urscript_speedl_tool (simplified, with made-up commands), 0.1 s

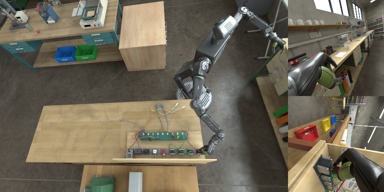R 268 1418 150, -81 59 -4, 3 -4 -100, 0, tips 12 36 124, 16 58 126, 7 45 63, -11 43 56, -22 42 51. L 1052 1262 976, 5 78 -62, -69 47 55, 20, tips 15 -22 124, 15 -71 126, 7 -43 74, -10 -40 66, -21 -39 60. Base. Camera 1492, -13 89 44, 99 15 0

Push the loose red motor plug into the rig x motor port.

right: speedl(in_tool([-0.004, -0.004, 0.004, 0.00, 0.00, 0.00]), a=5)
right: rq_move(255)
right: set_thumb([0.000, 0.000, 0.000])
right: set_index([0.000, 0.010, 0.000])
right: set_middle([0.000, 0.000, 0.013])
right: set_ring([0.000, 0.000, 0.000])
right: set_little([0.000, 0.000, 0.000])
left: speedl(in_tool([0.000, 0.000, 0.000, 0.00, 0.00, 0.00]), a=5)
left: rq_move(201)
left: set_thumb([0.000, 0.000, 0.000])
left: set_index([0.000, 0.000, 0.000])
left: set_middle([0.000, 0.000, 0.000])
left: set_ring([0.000, 0.000, 0.000])
left: set_little([0.000, 0.000, 0.000])
set_base([0.000, 0.000, 0.00])
